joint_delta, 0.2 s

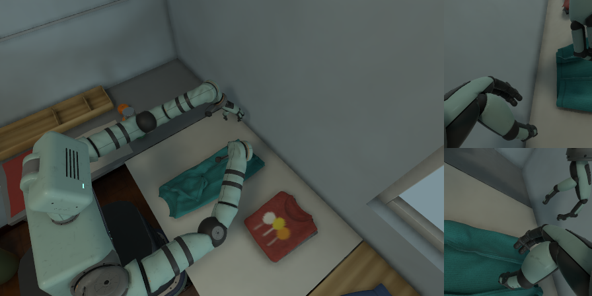R joints 88 20 -44 53 98 -81 6, 653 45 94, -9 3 -100, 50 86 -2, 45, tips 12 10 105, 18 68 105, 4 68 105. L joints 85 32 -24 47 78 -86 4, 756 183 145, 8 11 -99, -80 60 0, 45, tips 13 -11 105, 18 -68 105, 4 -68 105. Torso joints 153. Base. Camera 347 -417 980, 28 49 -83, 84 -54 -3

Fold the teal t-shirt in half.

R502516506495486518556501t500500500i500500500m500500500 L504492493495478511552501t500500500i500500500m500500500
